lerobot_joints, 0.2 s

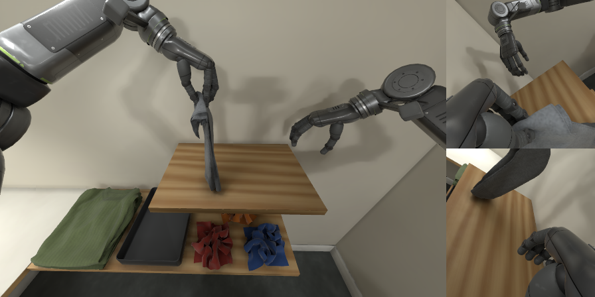R joints 88 62 -59 93 117 -82 -34, 450 -260 453, 5 13 -99, 34 93 14, 70, tips 14 5 124, 21 89 125, 4 89 126, -13 89 122, -27 89 109. L joints 120 28 -85 69 137 -82 -37, 455 50 588, 0 -11 -99, -3 99 -11, 4, tips 18 -35 125, 22 -54 127, 4 -54 126, -13 -47 121, -28 -49 109. Torso joints 399. Base. Head 0 35. Camera 80 -1 707, 81 0 -58, 0 -100 0
{"right_j1.pos": 88.3, "right_j2.pos": 62.0, "right_j3.pos": -59.4, "right_j4.pos": 92.7, "right_j5.pos": 117.5, "right_j6.pos": -82.2, "right_j7.pos": -33.9, "right_grip.pos": 73, "right_thumb_x.pos": 14.5, "right_thumb_y.pos": 4.5, "right_thumb_z.pos": 124.4, "right_index_x.pos": 21.4, "right_index_y.pos": 89.1, "right_index_z.pos": 125.2, "right_middle_x.pos": 3.7, "right_middle_y.pos": 89.3, "right_middle_z.pos": 125.6, "right_ring_x.pos": -12.5, "right_ring_y.pos": 89.2, "right_ring_z.pos": 122.0, "right_little_x.pos": -27.3, "right_little_y.pos": 89.1, "right_little_z.pos": 109.2, "left_j1.pos": 119.7, "left_j2.pos": 28.0, "left_j3.pos": -84.5, "left_j4.pos": 69.3, "left_j5.pos": 136.5, "left_j6.pos": -82.4, "left_j7.pos": -36.6, "left_grip.pos": 4, "left_thumb_x.pos": 18.2, "left_thumb_y.pos": -35.0, "left_thumb_z.pos": 125.4, "left_index_x.pos": 22.4, "left_index_y.pos": -54.4, "left_index_z.pos": 126.9, "left_middle_x.pos": 3.5, "left_middle_y.pos": -53.9, "left_middle_z.pos": 126.0, "left_ring_x.pos": -12.7, "left_ring_y.pos": -46.7, "left_ring_z.pos": 121.5, "left_little_x.pos": -28.0, "left_little_y.pos": -48.7, "left_little_z.pos": 109.5, "t1.pos": 398.9, "forward.pos": 0.0, "left.pos": 0.0, "turn_left.pos": 0.0, "pan.pos": 0.1, "tilt.pos": 35.4}

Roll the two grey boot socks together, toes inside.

{"right_j1.pos": 88.3, "right_j2.pos": 62.0, "right_j3.pos": -59.4, "right_j4.pos": 92.6, "right_j5.pos": 117.5, "right_j6.pos": -82.2, "right_j7.pos": -34.0, "right_grip.pos": 50, "right_thumb_x.pos": 15.0, "right_thumb_y.pos": 16.3, "right_thumb_z.pos": 124.4, "right_index_x.pos": 21.4, "right_index_y.pos": 76.7, "right_index_z.pos": 125.2, "right_middle_x.pos": 3.7, "right_middle_y.pos": 77.5, "right_middle_z.pos": 125.6, "right_ring_x.pos": -12.5, "right_ring_y.pos": 78.4, "right_ring_z.pos": 122.0, "right_little_x.pos": -27.3, "right_little_y.pos": 79.6, "right_little_z.pos": 109.3, "left_j1.pos": 119.2, "left_j2.pos": 23.6, "left_j3.pos": -84.1, "left_j4.pos": 64.3, "left_j5.pos": 136.1, "left_j6.pos": -83.1, "left_j7.pos": -37.6, "left_grip.pos": 0, "left_thumb_x.pos": 16.8, "left_thumb_y.pos": -57.3, "left_thumb_z.pos": 117.1, "left_index_x.pos": 20.2, "left_index_y.pos": -39.9, "left_index_z.pos": 121.5, "left_middle_x.pos": 4.5, "left_middle_y.pos": -48.1, "left_middle_z.pos": 123.1, "left_ring_x.pos": -12.7, "left_ring_y.pos": -46.5, "left_ring_z.pos": 121.4, "left_little_x.pos": -27.9, "left_little_y.pos": -48.7, "left_little_z.pos": 109.5, "t1.pos": 398.9, "forward.pos": 0.0, "left.pos": 0.1, "turn_left.pos": 0.0, "pan.pos": 0.1, "tilt.pos": 35.4}
